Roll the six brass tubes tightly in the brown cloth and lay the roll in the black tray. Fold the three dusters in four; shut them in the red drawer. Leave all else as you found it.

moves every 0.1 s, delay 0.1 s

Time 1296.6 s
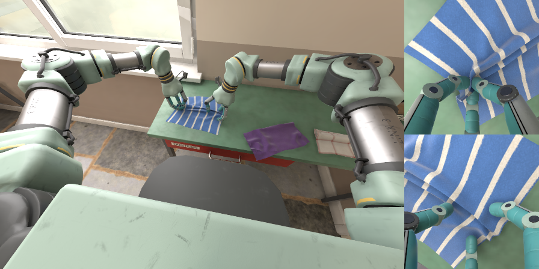C556 R516620364477597504595524482056t500463647i531518646m469518646e580544315 L472619373524597495595475482002t500508648i510495647m492497647e407549329 E510556

hold
Ri500501501
Rm500501501
hold
Rt500505500i496498500m504498500
Rm504498500
R502502498t500505500i496498500m504498500
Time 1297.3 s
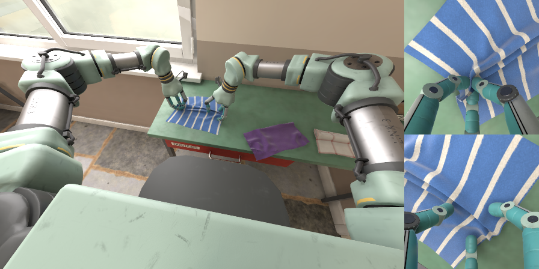C556 R518623362477597504596524483052t500466647i530517646m470517646e582547314 L474622371524597495595475483002t500508648i510495647m492497647e409553326 E510556

Rt500505500i496498500m504498500 L502498499
R503501498t500505500i496499500m504498500
R503501498t500505500i496499500
R503501498t500505500i496499501m503499501 L502499499
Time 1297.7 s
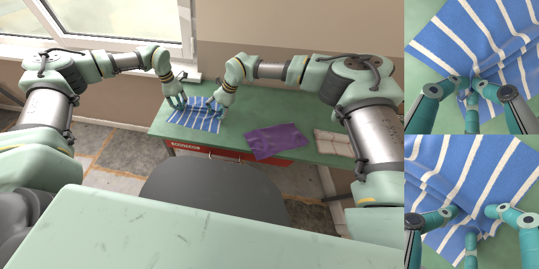C556 R518624362477597504596524483041t500472647i525514646m475514646e582547314 L474622371524597495595475483002t500508648i510495647m492497647e409553326 E510556

R503501498t500505500i497499501m503499501
R503501498t500505500i497499501m503499501 L502499498
R503501498t500505500i496498500m504499500
R503501498t500505500i496498500m504499500 L502498499
